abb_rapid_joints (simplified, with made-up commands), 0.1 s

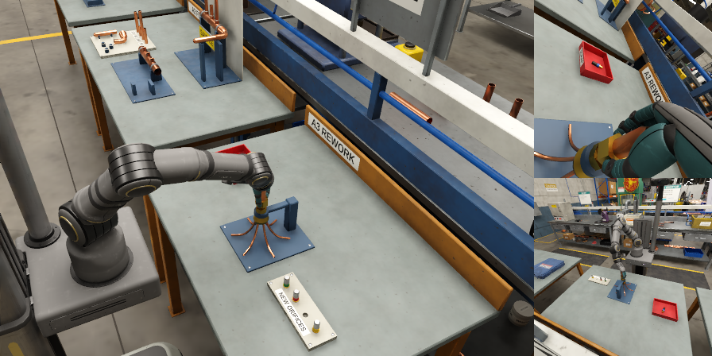R joints 64 37 65 108 -5 32 -54, 502 7 160, 0 0 -100, 69 72 0, 27, tips 12 19 104, 20 59 105, 5 59 105. Torso joints 556. Base. Camera 54 -862 1024, 37 69 -63, 89 -45 3
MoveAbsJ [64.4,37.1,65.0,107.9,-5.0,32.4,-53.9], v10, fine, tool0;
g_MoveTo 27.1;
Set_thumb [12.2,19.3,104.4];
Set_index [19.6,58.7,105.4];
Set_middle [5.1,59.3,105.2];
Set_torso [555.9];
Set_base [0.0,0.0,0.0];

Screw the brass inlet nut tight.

MoveAbsJ [54.2,19.7,52.4,118.1,0.3,15.8,-26.6], v800, fine, tool0;
g_MoveTo 12.4;
Set_thumb [13.8,35.1,100.6];
Set_index [18.8,51.1,103.9];
Set_middle [5.5,52.3,102.7];
Set_base [0.0,0.1,0.0];
